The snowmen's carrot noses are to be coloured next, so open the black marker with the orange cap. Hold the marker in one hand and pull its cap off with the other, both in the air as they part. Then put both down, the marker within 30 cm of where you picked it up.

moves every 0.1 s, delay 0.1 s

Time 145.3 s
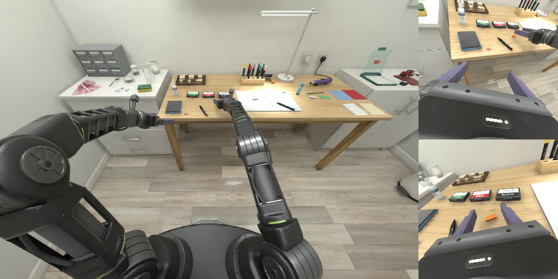C547 R518635472474536589596500528066e537590328 L441617400533560573591500459110e435541275

R498519510
R499516507
R498511504
R498505501
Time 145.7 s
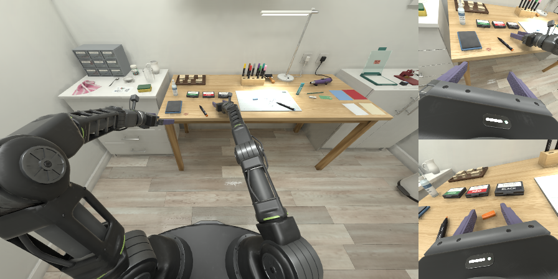C547 R517642476474536589596500528066e539605331 L441617400533560573591500459110e435541275

hold
hold
R501498498500500500497
hold
hold
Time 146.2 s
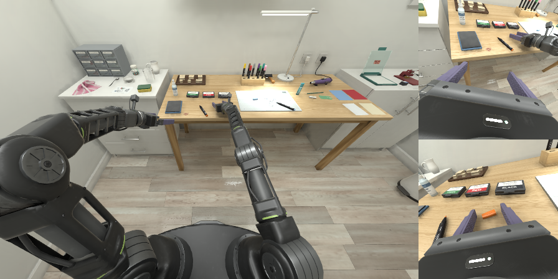C547 R517643477474536590596500528066e539608332 L441617400533560573591500459110e435541275

hold
R500499498501500500497
hold
R501499498500500500497
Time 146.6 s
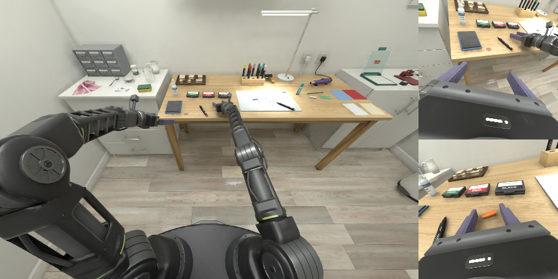C547 R517643477474536590596500528060e539608331 L441617400533560573591500459110e435541275

hold
R500500499500500500497
hold
R501499498500500500497
